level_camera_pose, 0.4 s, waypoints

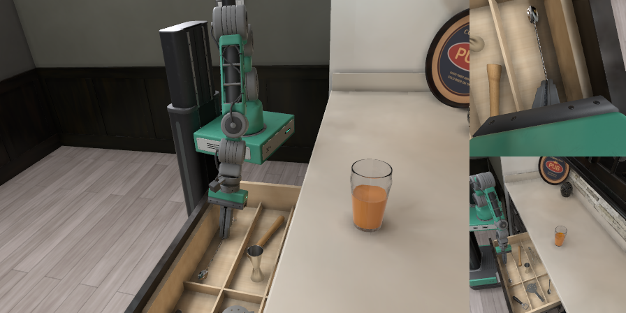R -101 751 932, -18 96 -23, -94 -10 33, 3. Camera 1491, -4 46 89, 100 9 0
R475688483482596477406490533003

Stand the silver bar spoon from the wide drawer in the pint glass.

R479649481490595469414507550000
